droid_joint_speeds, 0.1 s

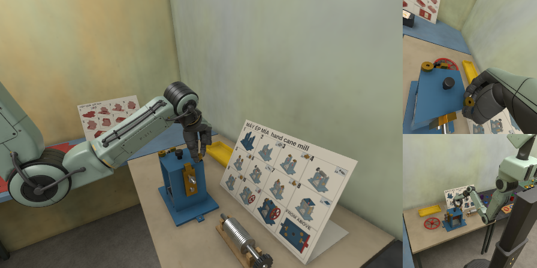R joints 7 6 108 27 -87 -43, 567 49 211, 1 0 -100, 75 66 0, 19, tips 19 36 148, 32 73 150, 8 76 150, -13 50 68. Torso joints 821. Base. Camera 261 -510 553, 47 79 -38, 83 -54 -10

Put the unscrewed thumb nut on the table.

[0.03, 0.19, -0.14, 0.17, -0.35, -0.40, 0.96, 0.000, 0.000, 0.000, 0.000, 0.000, 0.000, 0.000, 0.000, 0.000, 0.000, 0.000, 0.000, 0.000, 0.000, 0.000, 0.00]
